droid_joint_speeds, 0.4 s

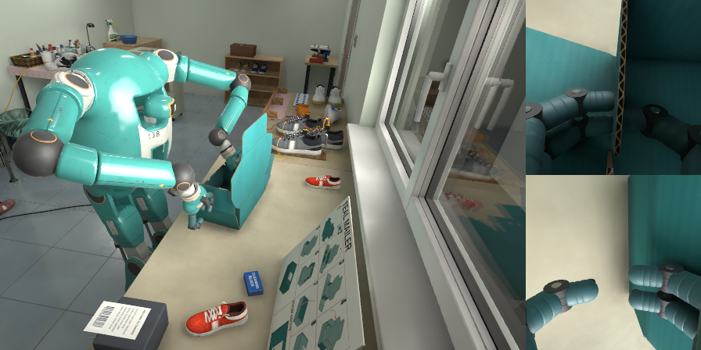R joints 65 74 -76 108 104 -48 -51, 411 -196 847, 1 48 -88, 2 87 48, 23, tips 0 -21 129, 12 20 131, -12 20 130. L joints 74 49 -101 119 -162 71 20, 449 144 783, 63 -1 -78, -1 -100 0, 0, tips 0 10 128, 12 -5 129, -12 -5 131. Torso joints 483. Base. Camera 800 -933 1476, -23 84 -49, 95 30 6

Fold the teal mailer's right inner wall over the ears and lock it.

[-0.06, -0.29, 0.06, -0.04, 0.11, 0.24, 0.02, 0.81, 0.000, 0.000, 0.000, 0.000, 0.000, 0.000, 0.000, 0.000, 0.000, -0.01, 0.00, 0.00, -0.01, 0.00, -0.01, 0.00, 1.00, 0.000, 0.000, 0.000, 0.000, 0.000, 0.000, 0.000, 0.000, 0.000, 0.002, 0.000, 0.000, 0.000]
